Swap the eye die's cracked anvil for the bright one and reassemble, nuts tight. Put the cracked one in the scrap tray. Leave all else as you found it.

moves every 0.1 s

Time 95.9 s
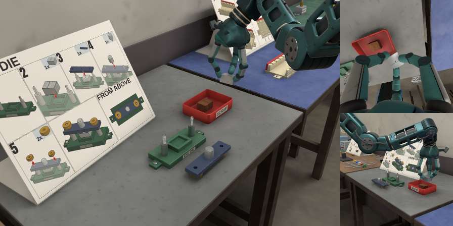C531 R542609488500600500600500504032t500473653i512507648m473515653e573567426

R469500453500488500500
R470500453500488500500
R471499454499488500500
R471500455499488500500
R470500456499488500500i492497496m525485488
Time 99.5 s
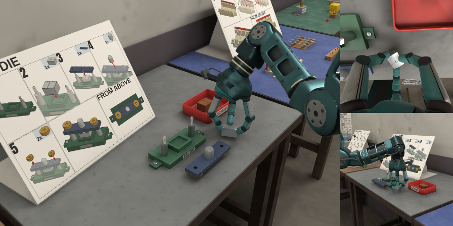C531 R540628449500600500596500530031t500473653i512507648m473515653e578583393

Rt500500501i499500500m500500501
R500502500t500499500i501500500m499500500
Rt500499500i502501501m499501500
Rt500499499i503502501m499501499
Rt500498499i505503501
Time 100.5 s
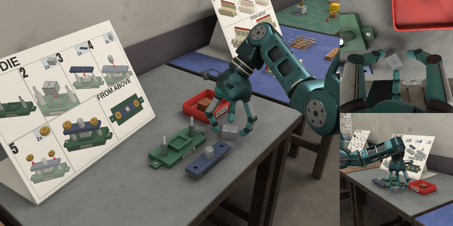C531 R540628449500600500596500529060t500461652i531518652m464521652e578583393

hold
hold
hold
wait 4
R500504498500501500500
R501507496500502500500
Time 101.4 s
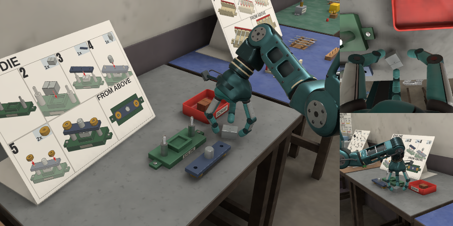C531 R540630449500600500596500528059t500462652i532519652m467519652e578583393

hold
hold
R500500500
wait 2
Rt500506500i496498500m505497500
Rt500511500i491495500m509495500
Rt500512500i490494500m510494500
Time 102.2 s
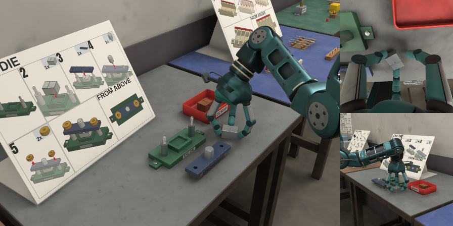C531 R540630448500600500596500528047t500469653i528516652m472516652e578584392

Rt500512500i490494500m510494500
Rt500499500i490494501m499500500
Ri490494500
Rt500510496i495497497m511494496
Rt500518494i490494492m519489492
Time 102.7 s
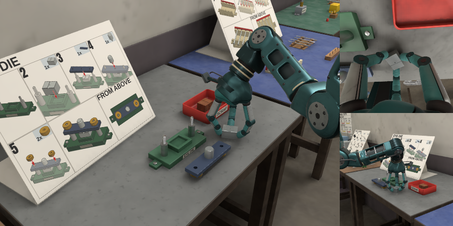C531 R540630448500600500596500528036t500471653i516509652m473515653e578584392

R500499500t500520493i489494491m522487491
R500497500t500515495i493496496m518490493
R500493500
R500487500i495497498
R500481500i494497497
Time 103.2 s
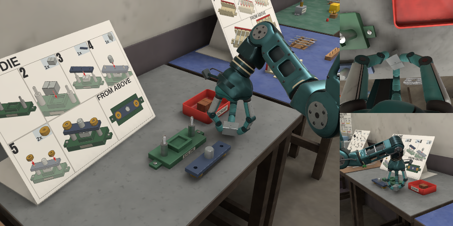C531 R540626448500600500596500528034t500472653i515509650m474515653e578584392

R500477500t500516494i493496496m519489492
R500482500t500518493i491495495m521488490
R500491500t500519492i489494494m523487489
Rt500520492i489494494m524486488
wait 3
R500498500
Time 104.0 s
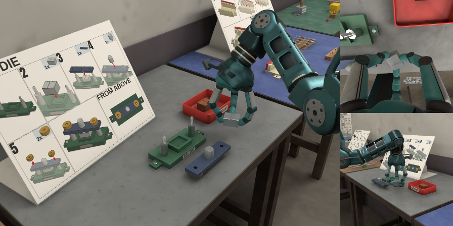C531 R540621448500600500596500528033t500472653i515508649m474515653e578583394

R500493500e500494500
R500486500e500487500
R500480500i490495495e500481500
R500475500e500479501
R500474500e500479501
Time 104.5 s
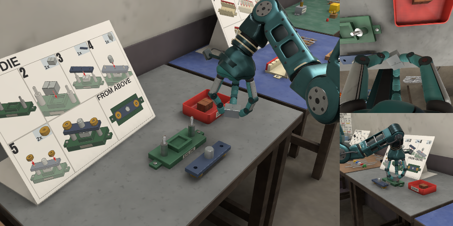C531 R540612448500600500596500528033t500472653i515509650m474515653e578576394

R500477500e500479501
R500478500e500479500
R500478500e500479500
R500479500t500520491i491495496m525486488e500479500
R500478500e500479500
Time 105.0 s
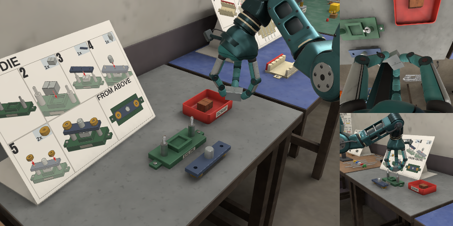C531 R540600448500600500596500528033t500472653i515509650m474515653e578564394

R500479500e500479500
R500478500e500479500
R500479499e500479500
R500479499e500479499
R500482500e500479499
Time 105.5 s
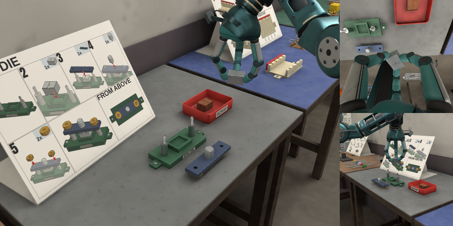C531 R540589448500600500596500528033t500472653i515509650m474515653e578553394

R500488500e501482498
R500495500
Ri491496496m525487487
Ri491496496m525487487
Ri491496496m526487487
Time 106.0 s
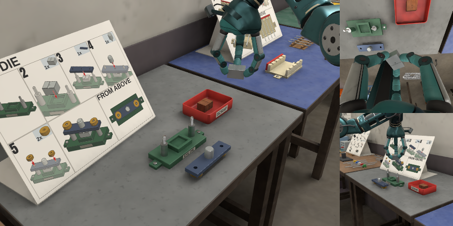C531 R540586448500600500596500528033t500472653i515509650m474515652e578548394

hold
R500499499t500521491i491496496m525487487
R497501498500497500500i491496496m526487487
R492504496500492500500i491496496m526487487
R486507494500487500500i492497496m526487487
R482510492500484500500i492497496m526487487
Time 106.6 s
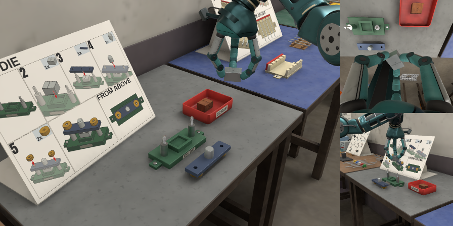C531 R537588447500600500592500538033t500472653i515509650m474515652e576548394

R480511491500483500500i492497496m526487487
R480511491500482500500i491497496m526487487
R480511491500481500500i492497496m526487487
R480511490500481501500i492497496m526487487
R480511491500482501500i492497496m526487487
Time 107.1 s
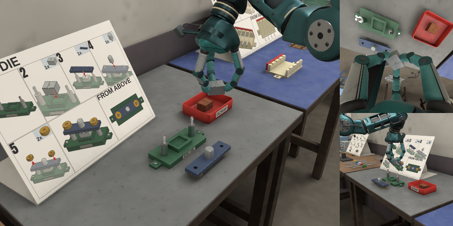C531 R526595442500600500574500567033t500472653i515509650m474515652e571547397

R480511491500482500500i492497496m526487487
R480511491500481500500i492497497m526487487
R480511491499481500500i492497497m526487487
R480511491499482500500i492497497m526487487
R480511491500482501500i491497496m526487487
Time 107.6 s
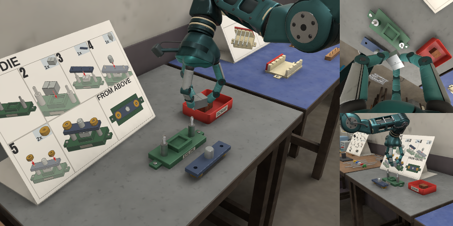C531 R515601437501600500546500589034t500472653i515509650m474515652e563544400

R480512491500481501500i491497496m526487487
R480514491500482500500i491497496m526487487
R483524492500485500500i491497496m526487487
R487532494500488500500i491497496m527487487
R493531496500493500500i491497496m527487487
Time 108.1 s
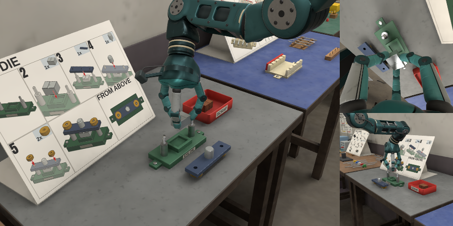C531 R505614432500600500517500599033t500472653i515509650m474515652e553538405

R497524499i491497496m527488487
R500515499i491497496m527488487
R501507500i491497496m527488487
R501503500i491497496m527488487
Ri491497496m527488487
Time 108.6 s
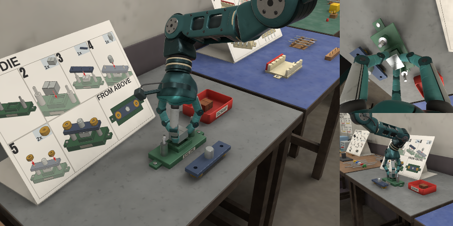C531 R505622432500600500515500599033t500472653i515509650m474515652e550536408

Ri491497496m527488487
Ri491497496m527488487
Ri491497496m527488487
Ri491497496m527488487
Ri491497496m527488486
Ri491497496m527488486
Ri491497496m527488486
R500501500500501500500i491497496m527488486
R500503500500502500500i491497496m527488486
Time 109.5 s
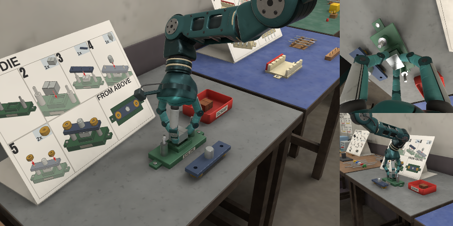C531 R505622432500600500516500599033t500472653i515509650m474515652e550536408

R500503500i491497496m527488486
R500503500i491497496m527488486
R499503500i491497496m527488486
R499504500i491497496m527488486
R500504500i491497496m527488486
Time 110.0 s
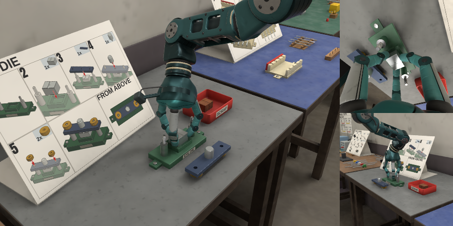C531 R504624432500600500517500599033t500472653i515509650m474515652e548534409

R500505499i491497496m528488486
Ri491497496m528488486
Rt500521490i491497496m528488486
Ri491497496m528488486
Ri491497496m528488486
Ri491497496m528489486
Ri491497496m528489486
R500501500t500516494i493498497m522491491
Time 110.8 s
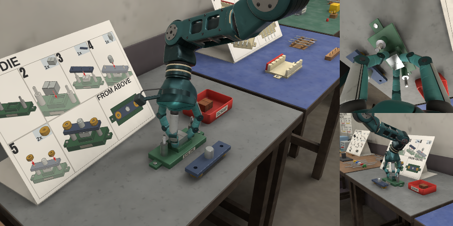C531 R505625432500600500517500599033t500472652i515509650m474515652e547533410

Rt500506498i498499499m508497498
Rt500499500i501500500m500500501
Rt500499500i501501500m499501500
Rt500498500i502501500m499501500
Rt500498500i502501500m498501500
Rt500494500i507504501m495503500
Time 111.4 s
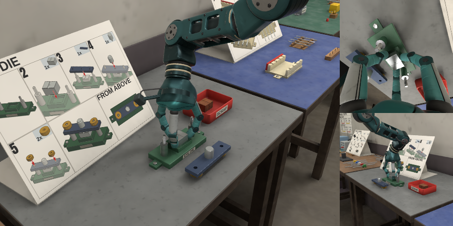C531 R504625432500600500517500599038t500470652i517510651m472516652e547533410

R501498500500499500500t500492500i512507501m493504500
R501495500500499501500t500494500i512507501m493504500
R500487500502500503500t500499500m497502500
R501479500504500505500m502499500
R500472500505497507500i502501501m504498500
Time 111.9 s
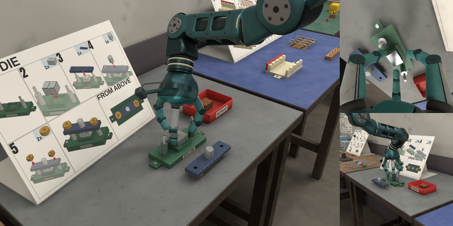C531 R504620432496600503516498599057t500463653i530517652m466520652e553539404

R499469500506492508500
R497477502506487506500
R495488503505483502500
R494496504505482500500
R494499504504482500500
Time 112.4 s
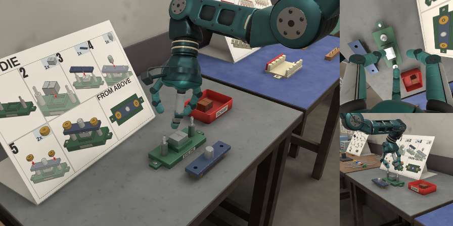C531 R502610433486598511492488599055t500464653i531518653m469518652e557542400

R495499503503482499500
R496499503503482499500
R496499503504482498500
R496499503504482498500
R495499503503482498500
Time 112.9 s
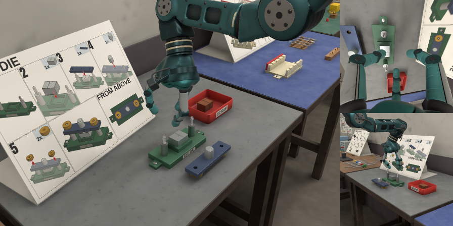C531 R500609435484598512458482589055t500464653i531518653m469518652e551539402

R496499502503482498500
R497499502503482498500
R497499502503482498500
R497500501503482497500
R497500502503482497500
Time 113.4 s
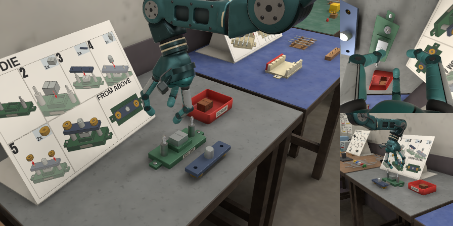C531 R498609436484598511430481569055t500464653i531518653m469518652e546536402

R498499502503482498500
R498499501503482498500
R499499500503482498500
R499499500503482498500
R500500500504482498500
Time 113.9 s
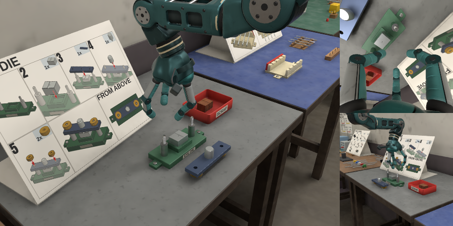C531 R497609437484598511410481539055t500464653i531518653m469518652e544535401

R500500500504482498500
R501500499503483497500
R501500499503483497500
R501500498503482498500
R502500498503482498500
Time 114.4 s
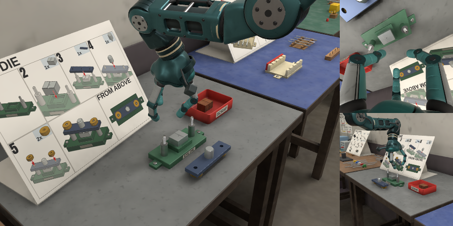C531 R497609436484598511402483506055t500464653i531518653m469518652e545537397

R503500498503482497500
R504500497502482497500
R503500497502482497500
R504500497502482497500
R504500496501482496500
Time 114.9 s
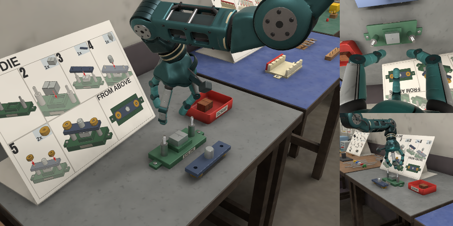C531 R499609435486599510405489471055t500464653i531518653m469518652e548540393

R505500496501482496500
R506500496501482497500
R506500495501483497500
R507500495501483496500
R508500495500482496500
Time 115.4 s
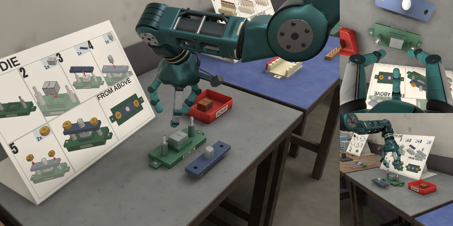C531 R503609432490599507419496441055t500464653i531518653m469518652e553543389

R507501494500482497500
R508501494500482497500
R509500494500482497500
R509500493500482497500
R509501493499482497500
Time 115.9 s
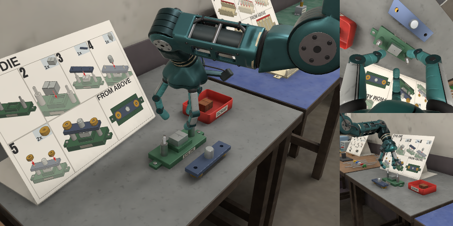C531 R507609429495600504444500417055t500464653i531518653m469518652e560547384

R509501493499482497500
R510501493499482498500
R511501492499482498500
R511500492499482498500
R510500492500481498500
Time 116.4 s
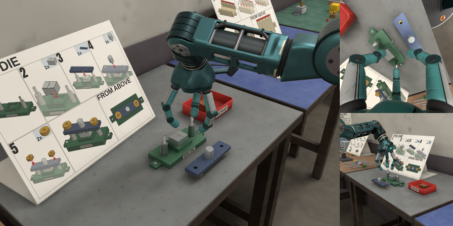C531 R513609425499600501476501403055t500464653i531518653m469518652e570549380

R511501491500481499500
R511501491499482499500
R512500492499482500500
R511501492500482500500
R508501494500487500500
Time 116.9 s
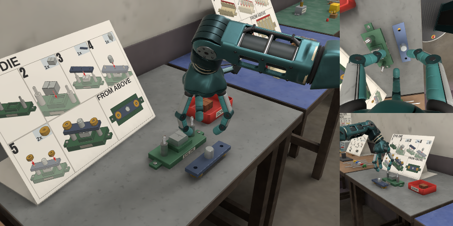C531 R519610420500600500511500401055t500464653i531518653m469518652e581551375

R503500497
hold
hold
R505502497500493500500
R510505494500486500500
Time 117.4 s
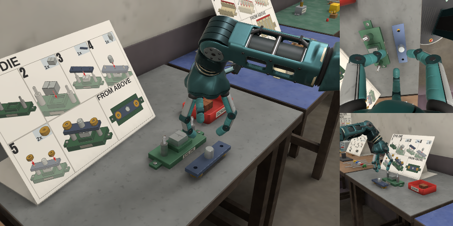C531 R520610419500600500520500402055t500464653i531518653m469518652e584551373

R510512493500487500500
R507517495500491500500
R503513498
hold
hold
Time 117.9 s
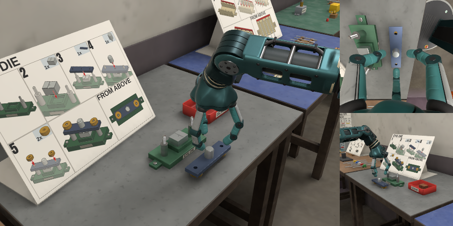C531 R523616417500600500534500406055t500464653i531518653m469518652e588551371

hold
hold
R500507500t500503500i497498500m502499500
R500515500t500505500i495497500m504498500
R499518501t500505500
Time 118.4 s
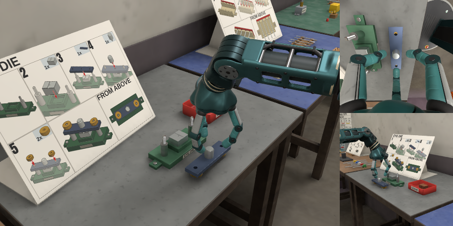C531 R524619417500600500533500406050t500466653i529517653m471517652e588551372

R499517501t500501500i498499500m501499500
R500513500t500506498i493496497m507496498
R501509500t500501500i499500500m502499500
R500504500t500505499i494497498m505497499
R500501500t500498501i503502501m498501501
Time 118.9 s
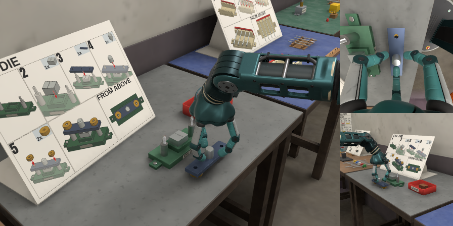C531 R523625417500600500533500406040t500471652i524514652m475514652e586551372

hold
hold
hold
hold
Rt500506500i496497500m505497500
Rt500511500i491495500m509495500
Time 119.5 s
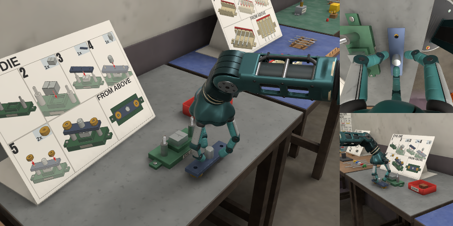C531 R523625417500600500533500406039t500473653i525514652m476514652e587551372

Rt500512500i490494500m510494500
Rt500512500i490494500m510494500
Rt500502499i498499499m503498499
Rt500507497i491495496m509495496
Rt500513493i484491490m516491490
Rt500515493i483490490m518490490
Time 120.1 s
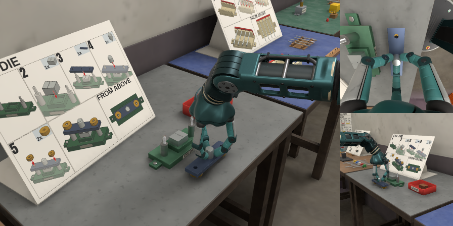C531 R523625417500600500533500406017t500484652i515509651m485509652e587551372

R500494500m517490490
R500485500
R499472501t500514493i483490490m518489489
R497459503t500515492i482489489m519489488
R488459510
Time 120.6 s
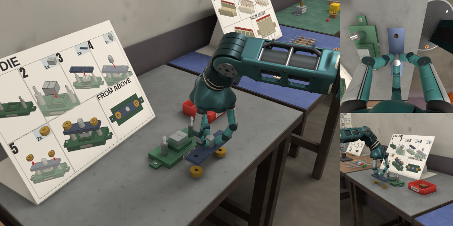C531 R523614417500600500533500406016t500484652i515508651m486508652e588551372

R474470520
R466483527
R465492528
R472499522
R483504514
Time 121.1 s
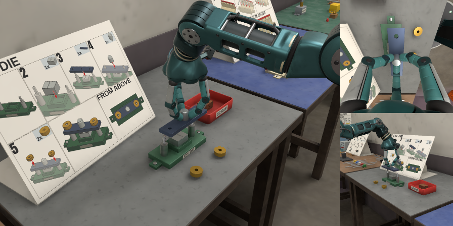C531 R507606430501600500533499406016t500484652i514508651m486508652e571550381

R493506506
R498504501
R500501500
hold
hold
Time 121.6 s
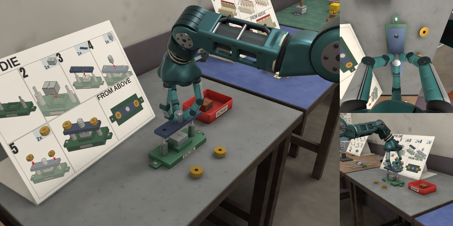C531 R505609431500600500533500406016t500484652i514508651m486508652e569549382

hold
hold
hold
hold
R500500500500501500500
